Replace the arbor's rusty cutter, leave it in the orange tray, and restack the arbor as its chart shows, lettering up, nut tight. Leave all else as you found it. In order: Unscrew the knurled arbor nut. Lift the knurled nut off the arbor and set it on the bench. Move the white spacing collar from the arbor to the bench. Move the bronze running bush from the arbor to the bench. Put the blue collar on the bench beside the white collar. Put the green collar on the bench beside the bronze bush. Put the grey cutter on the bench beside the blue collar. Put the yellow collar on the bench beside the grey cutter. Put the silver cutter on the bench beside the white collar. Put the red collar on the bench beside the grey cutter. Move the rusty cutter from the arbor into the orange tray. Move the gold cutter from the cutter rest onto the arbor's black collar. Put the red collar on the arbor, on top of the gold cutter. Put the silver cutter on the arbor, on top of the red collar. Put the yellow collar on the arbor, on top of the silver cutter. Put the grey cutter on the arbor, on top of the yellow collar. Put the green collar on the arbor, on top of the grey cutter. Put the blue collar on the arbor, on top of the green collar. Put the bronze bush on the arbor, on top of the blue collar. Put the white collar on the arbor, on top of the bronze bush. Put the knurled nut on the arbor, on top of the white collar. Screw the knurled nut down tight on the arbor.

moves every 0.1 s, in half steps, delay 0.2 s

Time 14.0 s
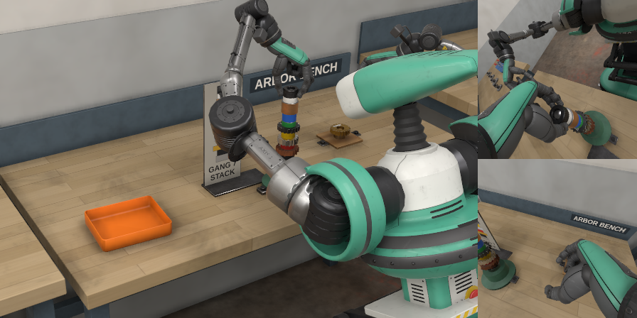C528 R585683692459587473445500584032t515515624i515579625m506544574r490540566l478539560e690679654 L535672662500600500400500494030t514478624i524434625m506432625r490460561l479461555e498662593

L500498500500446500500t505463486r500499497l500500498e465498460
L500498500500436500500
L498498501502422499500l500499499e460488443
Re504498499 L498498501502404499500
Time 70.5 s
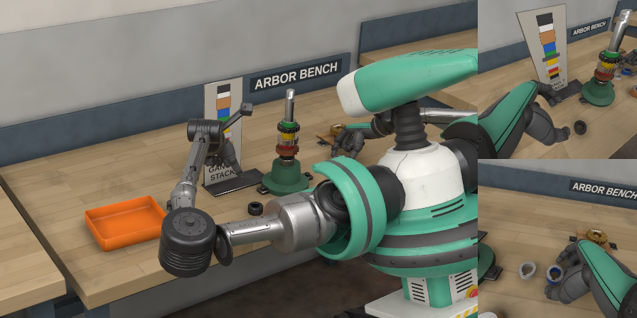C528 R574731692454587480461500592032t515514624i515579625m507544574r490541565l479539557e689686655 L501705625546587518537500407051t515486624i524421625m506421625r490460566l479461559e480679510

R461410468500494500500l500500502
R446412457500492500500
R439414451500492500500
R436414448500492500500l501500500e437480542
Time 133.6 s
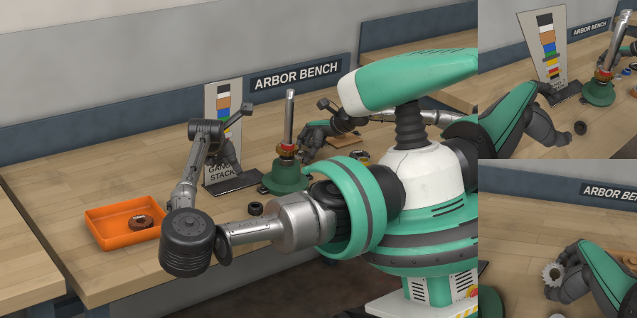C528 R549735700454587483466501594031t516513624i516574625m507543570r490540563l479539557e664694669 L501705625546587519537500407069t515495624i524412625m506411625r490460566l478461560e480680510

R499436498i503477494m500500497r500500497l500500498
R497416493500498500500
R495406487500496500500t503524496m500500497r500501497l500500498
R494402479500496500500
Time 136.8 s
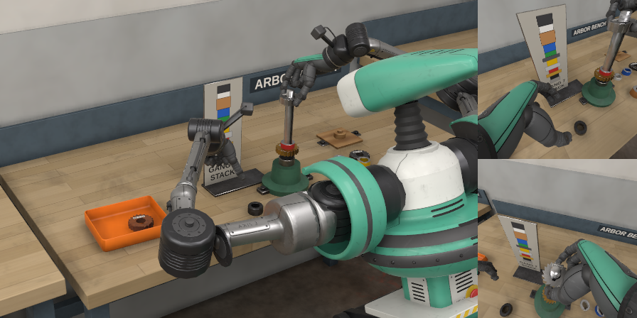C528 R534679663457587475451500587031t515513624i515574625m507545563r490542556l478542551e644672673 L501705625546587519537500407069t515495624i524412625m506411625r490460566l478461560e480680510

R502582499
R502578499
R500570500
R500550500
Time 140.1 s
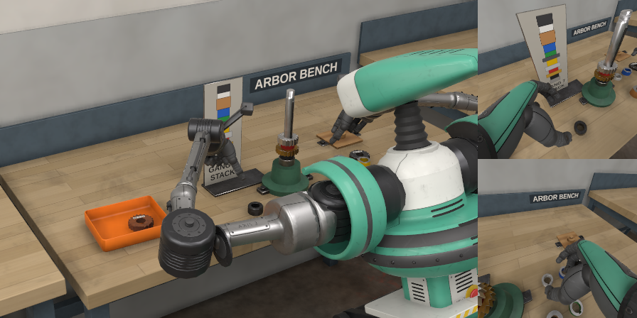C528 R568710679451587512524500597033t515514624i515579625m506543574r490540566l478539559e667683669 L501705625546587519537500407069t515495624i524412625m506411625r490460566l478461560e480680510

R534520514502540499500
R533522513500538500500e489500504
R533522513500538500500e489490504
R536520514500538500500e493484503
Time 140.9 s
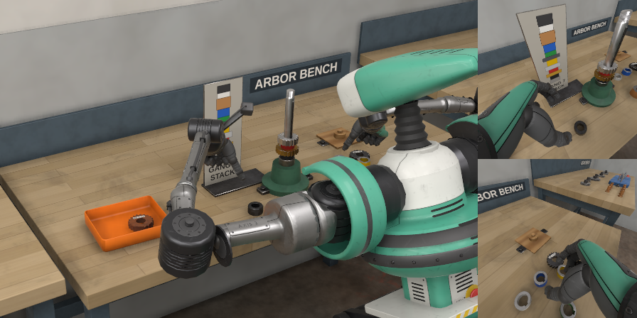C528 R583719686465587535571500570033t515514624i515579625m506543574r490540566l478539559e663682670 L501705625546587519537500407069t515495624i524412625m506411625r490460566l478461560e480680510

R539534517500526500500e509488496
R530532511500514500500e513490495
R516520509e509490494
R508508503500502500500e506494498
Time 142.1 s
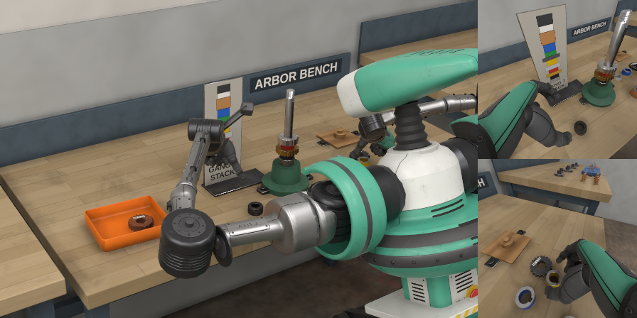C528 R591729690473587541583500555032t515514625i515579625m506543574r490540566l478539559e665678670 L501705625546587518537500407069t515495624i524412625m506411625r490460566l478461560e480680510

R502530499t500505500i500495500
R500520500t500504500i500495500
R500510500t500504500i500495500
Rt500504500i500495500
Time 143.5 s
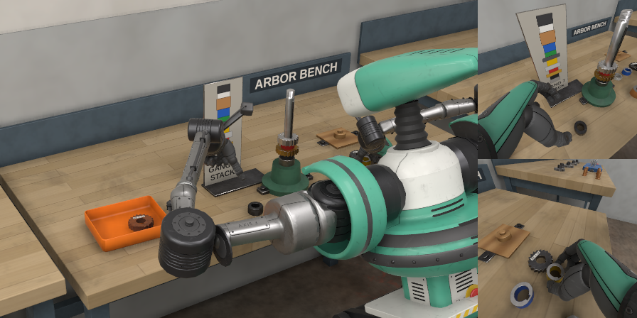C528 R591733690472587541583500555017t515524624i516569625m507543570r490540561l479540556e665678670 L501705625546587518537500407069t515495624i524412625m506411625r490460566l478461560e480680510

R478410489500492500500t501514497i501486497m500500497l500500498e486424493
R465408482500486500500t502516496i502484496m500500497r500501498l500501498e480414489 Le500500500
R454410476500482500500t502519495i502482494m500500497r500501498l500501498e474408483
R445408470500480500500t502521494i503480493m500501498e468414480
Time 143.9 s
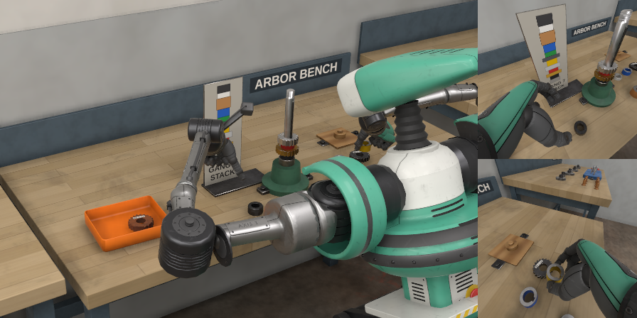C528 R588717689471587540581500558018t515524624i515569626m507543566r490541558l479540553e663664668 L501705625546587518537500407069t515495624i524412625m506411625r490460566l478461560e480680510

R442410469499478498500t502523494i503478493m500501498r500501499e470434484
R441410472500476500500t502523493r499501499l500501499e471452486
R442410474500476500500m500501499e471460488
R443410471500478500500r499501499e469462487
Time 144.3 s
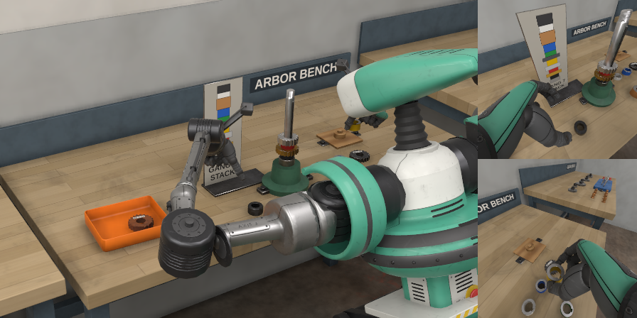C528 R577699683466587536572500569018t515524624i515568625m507544563r490542557l478541552e657650665 L501705625546587519537500407069t515495624i524412625m506411625r490460566l478461560e480680510

R441408472500478500500e468462485
R441410470500476500500e468464485
R441410472501476502500e467466483
R441414470501478502500e462470485
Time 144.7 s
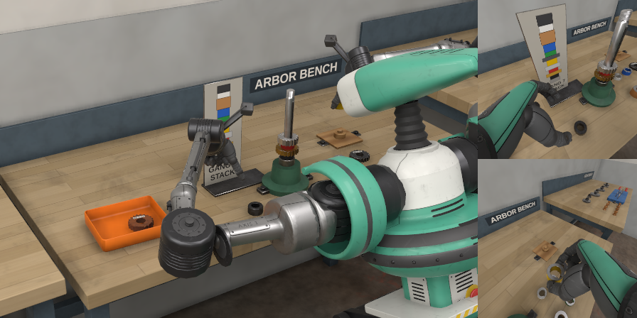C528 R565681677461587530560500580018t515524624i515569625m507545562r489542556l478542551e650642662 L501705625546587518537500407069t515495624i524412625m506411625r490460566l478461560e480680510

R435424468501478502500e452478489
R427440465500480500500
R422462462500482500500
R422482462500484500500
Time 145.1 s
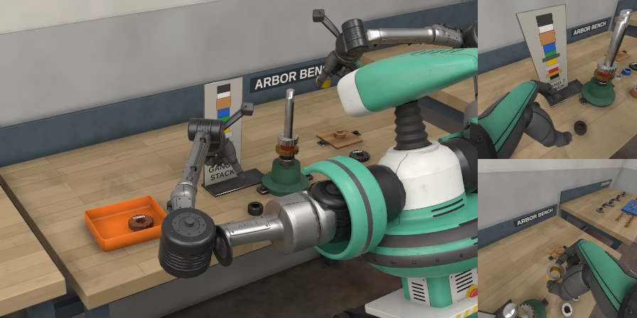C528 R552664671456587523547500588018t515524624i515569625m507545562r489542556l478542551e640637659 L501705625546587519537500407069t515495624i524412625m506411625r490460566l478461560e480680510

R430496466501486502500
R448508473501490502500
R472516485
R490518496
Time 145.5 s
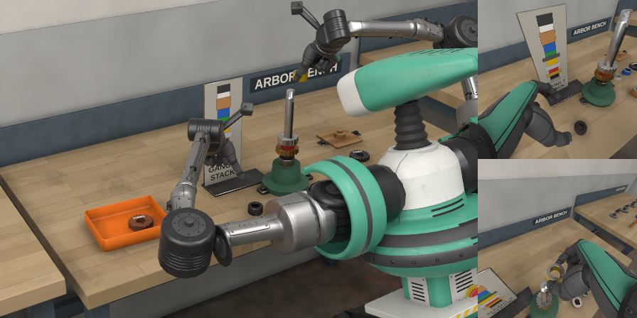C528 R537662663455587519537500593018t515524624i515569625m507545562r489542556l478542551e629635656 L501705625546587518537500407069t515495624i524412625m506411625r490460566l478461560e480680510

R497510499
hold
hold
R502510499
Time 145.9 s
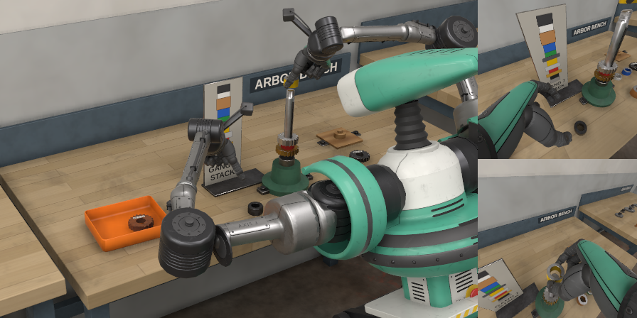C528 R535664662454587518536500593018t515524624i515569625m507545562r489542556l478542551e627636656 L501705625546587518537500407069t515495624i524412625m506411625r490460566l478461560e480680510

R503524501
R503538501
R502546499
R502552499
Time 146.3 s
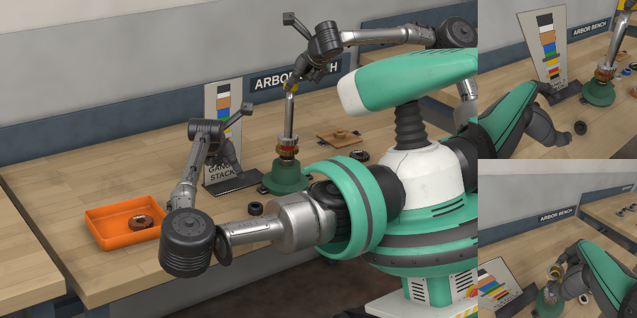C528 R535669662454587518536500593018t515524624i515569625m507545562r489542556l478542551e628637658 L501705625546587519537500407069t515495624i524412625m506411625r490460566l478461560e480680510

R500556500e500514511
R500568500e498516512
R501582497t501522494i504477493r500501500e494520513
R501586497
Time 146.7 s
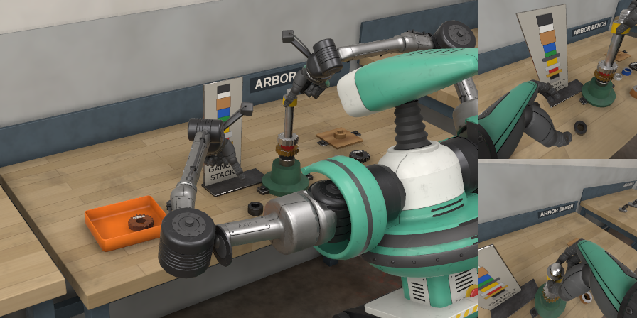C528 R535680662454587518536500593018t515524624i515569625m507545562r489542556l478542551e627640660 L501705625546587519537500407069t515495624i524412625m506411625r490460566l478461560e480680510

R501580497
R502560499
R502540499t502517496i502483495
R499518498t500506499i500494499
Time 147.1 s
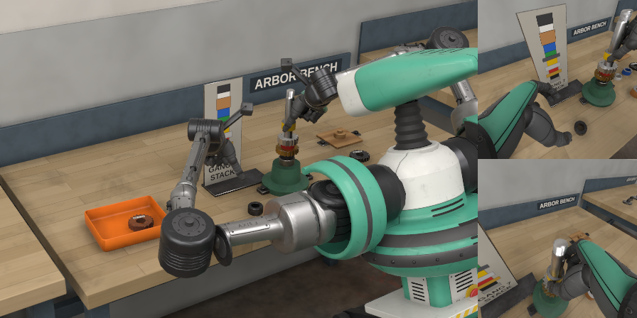C528 R535697662454587518536500593018t514524624i516569625m507545562r490543556l478542551e625645663 L501705625546587518537500407069t515495624i524412625m506411625r490460566l478461560e480680510

Rt500499500i500501500
Rt500499500i500501500
R502500499t500498500i500501500
Rt500498500i500502500
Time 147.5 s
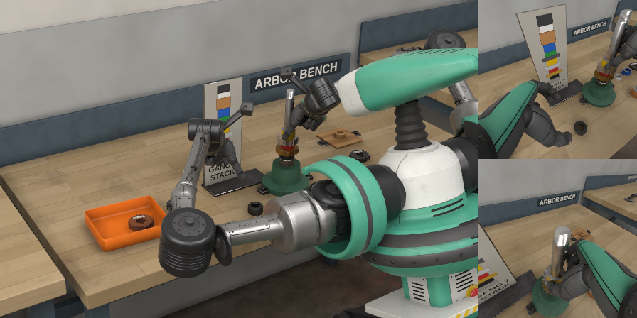C528 R535699662454587518536500593021t514522624i516572626m507545562r490543556l478542551e625646663 L501705625546587519537500407069t515495624i524412625m506411625r490460566l478461560e480680510

Rt500494500i500505500m500499502r500499501l500499501
Rt501492500i500509500m500499506r500500503l500500503
Ri500506500r500499505l500499504
Rm500500506r501497505l501498506
Ri499500500m500500506r500498506l501498503
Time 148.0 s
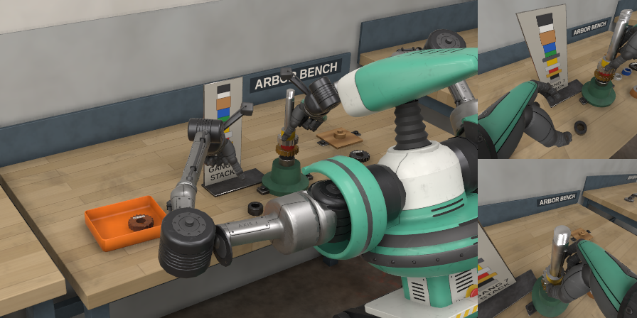C528 R535699662454587518536500593031t515515624i516579626m507544567r490543559l478542553e625646663 L501705625546587519537500407069t515495624i524412625m506411625r490460566l478461560e480680510

R506496498
R517492493m500500504r500501503l500500502
R538486487500498500500r500500502
R562482484
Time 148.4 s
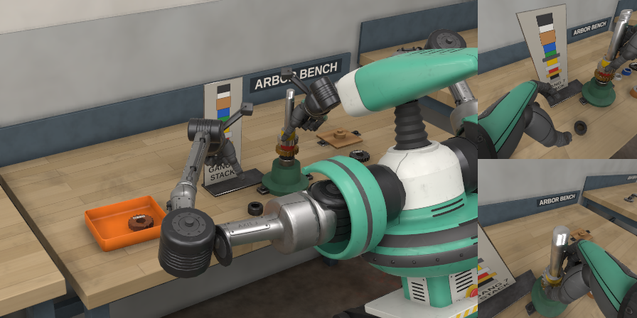C528 R536698661454587518536500593033t515514624i515579626m507544573r490541564l478540557e626646663 L501705625546587518537500407069t515495624i524412625m506411625r490460566l478461560e480680510

R579488494500492500500t500495500i500505500
R585504518500486500500t500490500i500510500
R583526546500478500500t500491500l501499501
R577542568500472500500
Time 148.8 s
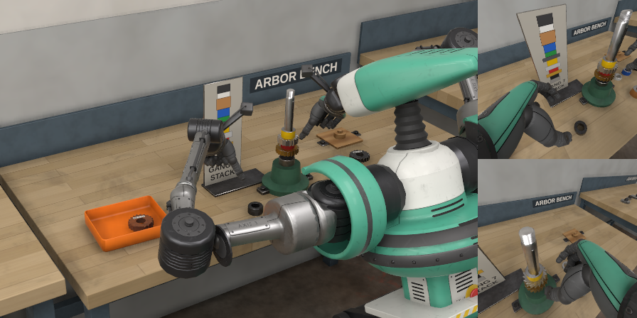C528 R550697661453587516531500595039t515510624i515583626m507544574r490540566l478540559e641647665 L501705625546587519537500407069t515495624i524412625m506411625r490460566l478461560e480680510

R574550578499470498500e647572490
R571552579499468498500
R571552579500468500500
R571552581500470500500
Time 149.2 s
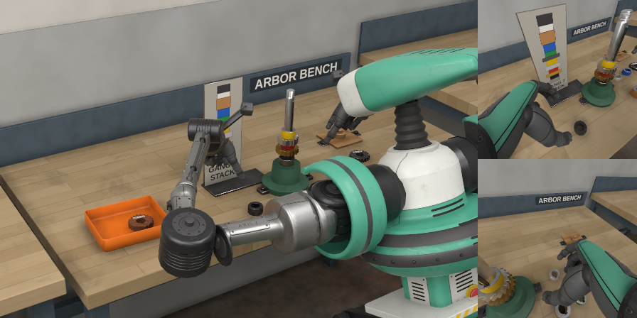C528 R565706675451587505511500599047t515504624i515589626m507544574r490540566l479539560e670661664 L501705625546587519537500407069t515495624i524412625m506411625r490460566l478461560e480680510

R572552583500470500500
R571552581502470499500
R567554576502472499500
R562554568502476499500
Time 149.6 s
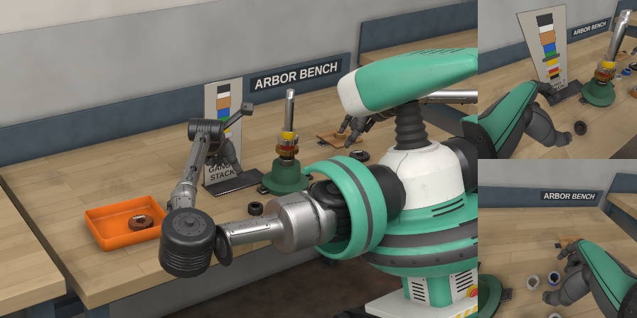C528 R579717691451587494489501599047t515504624i515589626m507544574r490540566l479539560e690676653 L501705625546587519537500407069t515495624i524412625m506411625r490460566l478461560e480680510

R551548551500484500500
R534538531500492500500
R519522514
hold
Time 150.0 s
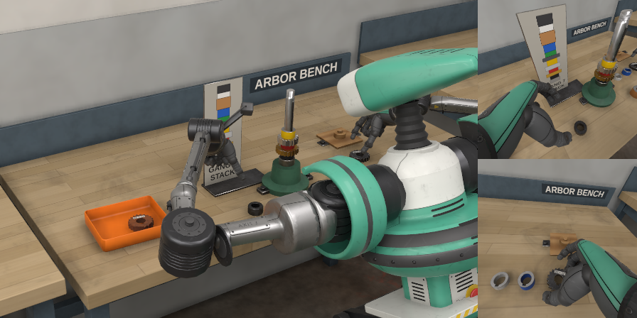C528 R589726702452587488477501597047t515504624i515589626m507544574r490540566l479539560e697682647 L501705625546587519537500407069t515495624i524412625m506411625r490460566l478461560e480680510

hold
hold
R498508501
R499520503t500503500i500499500
R501532502t500506500i500496500
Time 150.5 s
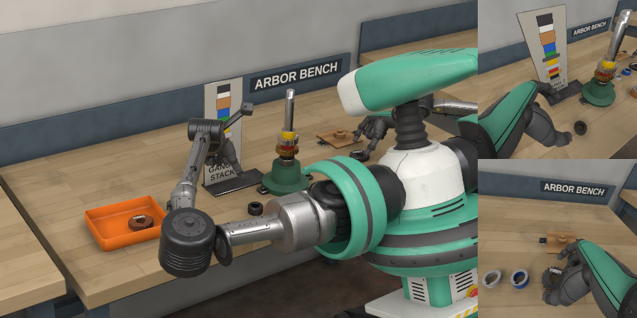C528 R590728702452587488477500597047t515504624i515589626m507544574r490540566l479539560e697682647 L501705625546587519537500407069t515495624i524412625m506411625r490460566l478461560e480680510

R501536502
R500530500t500505500i500496500
R500520500t500504500i500496500
R500510500t500504500i500496500
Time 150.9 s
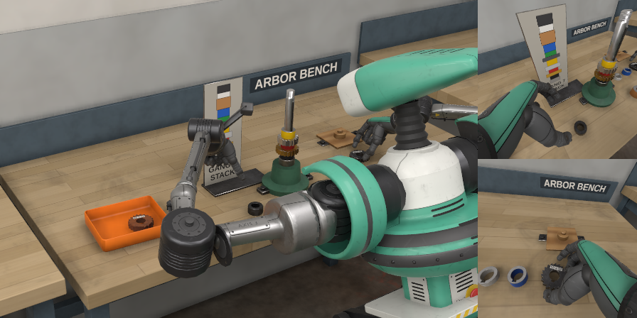C528 R590734703452587488477500597040t515509624i515586626m507544574r490540566l479539560e696682647 L501705625546587518537500407069t515495624i524412625m506411625r490460566l478461560e480680510

Ri500496500
Ri500496500
R500506500500500500500t499504500i500496500
Ri500495500
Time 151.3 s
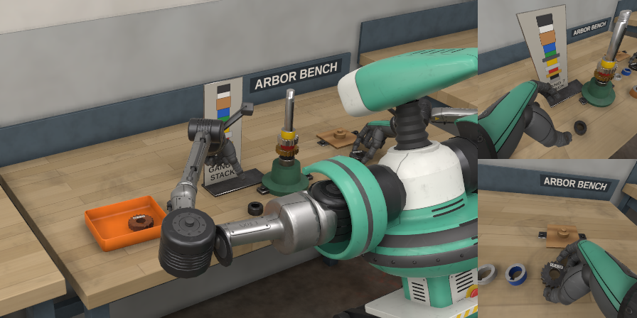C528 R590735703451587489477500597038t516511624i515583626m507544574r490540566l479539560e696682648 L501705625546587519537500407069t515495624i524412625m506411625r490460566l478461560e480680510

hold
Rt499500500i500495500
R500502500
R500500500i500495500
R499500498t499504500i500496500
Rt500513499i501488498m500500498r500500498l500500498
Rt501522497i502480496m500500497r500500497
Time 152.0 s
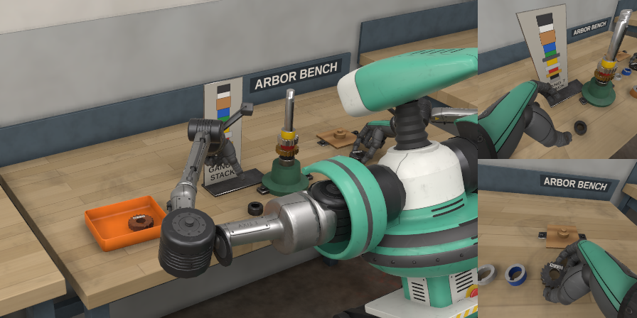C528 R590735703451587489477500597037t516510624i515580626m507544574r490540566l479539560e696682647 L501705625546587518537500407069t515495624i524412625m506411625r490460566l478461560e480680510

R500494500t501524496i502478495l501500497
R500482500t501526496i502477495m500500497r500500497l501501497
R498458501m500500497r500500497
R497434497m500500497l501501498
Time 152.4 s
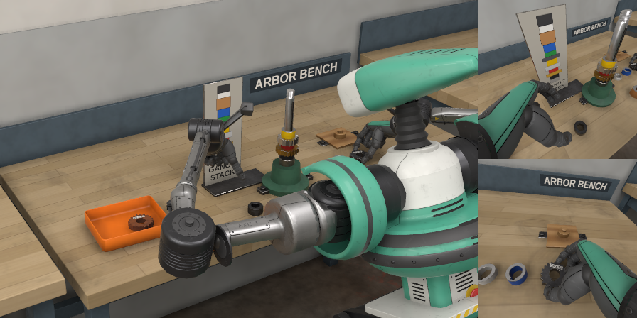C528 R590735703452587488477500597034t516512624i515578625m507544572r490540563l479539557e696682647 L501705625546587519537500407069t515495624i524412625m506411625r490460566l478461560e480680510

R489414489500498500500m500500497r500500497l500500498
R475408480500494500500
R460408471500492500500m500500497r500501497l500500498
R449408464500490500500e473468530
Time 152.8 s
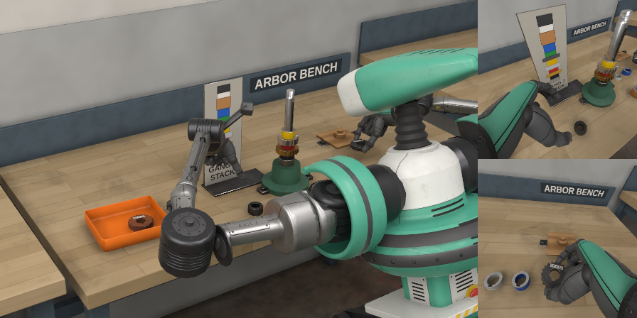C528 R589721701452587488477500597034t515512624i515578625m507544568r490540560l479540554e696681648 L501705625546587519537500407069t515495624i524412625m506411625r490460566l478461560e480680510

R443410460500490500500m500500497r500501498l500501498e465456531 Le500498500
R440408459500490500500
R440412459500490500500
R440412457500490500500m500501498r499501499l500501499
